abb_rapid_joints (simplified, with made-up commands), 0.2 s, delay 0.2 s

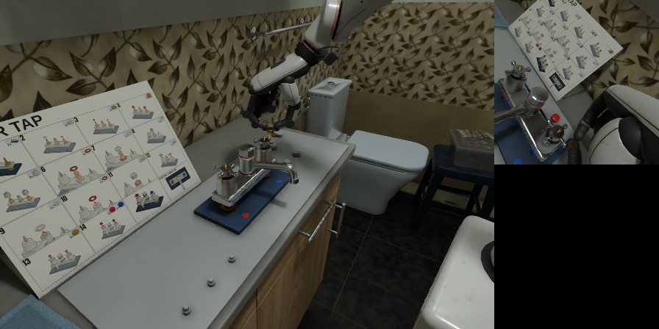R joints 13 12 110 33 47 -93, 630 -17 144, 2 -1 -100, 81 59 1, 4, tips 24 47 155, 26 81 157, 10 65 89, -14 60 80, -31 59 72. Torso joints 520. Base. Camera 192 515 453, 60 -61 -52, -72 -69 -2
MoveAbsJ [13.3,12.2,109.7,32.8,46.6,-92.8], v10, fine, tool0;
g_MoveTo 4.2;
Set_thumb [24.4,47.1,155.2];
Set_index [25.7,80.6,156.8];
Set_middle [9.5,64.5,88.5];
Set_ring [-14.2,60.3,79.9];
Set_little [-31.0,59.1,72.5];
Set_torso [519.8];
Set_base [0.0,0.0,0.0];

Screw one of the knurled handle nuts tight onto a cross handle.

MoveAbsJ [11.3,11.5,109.3,31.5,52.7,-98.9], v60, fine, tool0;
g_MoveTo 0.0;
Set_thumb [25.3,52.6,152.7];
Set_index [26.6,74.7,153.9];
Set_middle [9.5,64.5,88.4];
Set_ring [-14.8,60.1,80.1];
Set_little [-30.4,59.0,72.4];
Set_base [0.0,-0.1,0.0];
